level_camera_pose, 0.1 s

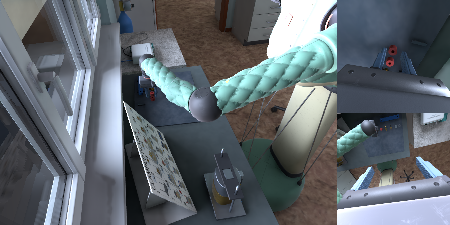R -36 272 1176, 0 100 0, -16 0 99, 110. L -132 833 1013, 0 100 0, -99 0 -12, 38. Camera 882, -3 69 72, 100 4 0
R491568544500600500484500599110 L467708503500600500401500488038

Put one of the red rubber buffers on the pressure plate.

L468713503
